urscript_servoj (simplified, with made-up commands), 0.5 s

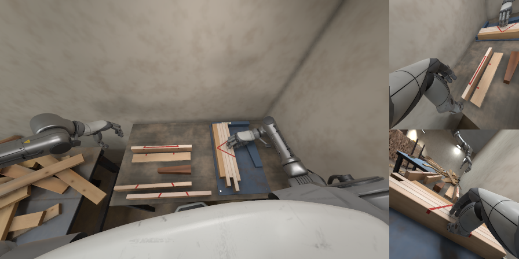R joints 6 32 1 83 94 -89 -85, 467 -321 64, -1 43 -90, 13 90 42, 26, tips 15 31 134, 25 70 136, 6 74 136, -11 69 131. L joints 38 84 -64 125 65 -32 19, 521 323 251, -7 -5 -100, -76 65 2, 62, tips 12 -12 134, 25 -90 136, 7 -90 136, -11 -90 131. Torso joints 923. Base. Head -10 54. Camera 125 -13 804, 57 -10 -81, -18 -98 0
right: servoj([0.1007, 0.5609, 0.0258, 1.4511, 1.6388, -1.5528, -1.4831])
right: rq_move(192)
right: set_thumb([0.015, 0.031, 0.134])
right: set_index([0.025, 0.070, 0.136])
right: set_middle([0.006, 0.074, 0.136])
right: set_ring([-0.011, 0.069, 0.131])
left: servoj([0.6607, 1.4665, -1.1254, 2.1832, 1.1282, -0.5599, 0.3297])
left: rq_move(102)
left: set_thumb([0.012, -0.012, 0.134])
left: set_index([0.025, -0.090, 0.136])
left: set_middle([0.007, -0.090, 0.136])
left: set_ring([-0.011, -0.090, 0.131])
set_torso([0.923])
set_base([0.000, 0.000, 0.0000])
set_head([-0.1799, 0.9495])

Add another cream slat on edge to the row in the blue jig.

right: servoj([0.0984, 0.5589, 0.0216, 1.4682, 1.6333, -1.5481, -1.4685])
right: rq_move(199)
right: set_middle([0.006, 0.070, 0.136])
right: set_ring([-0.011, 0.070, 0.131])
left: rq_move(101)
left: set_thumb([0.013, -0.011, 0.134])
left: set_ring([-0.011, -0.091, 0.131])
set_base([0.000, 0.000, -0.0001])
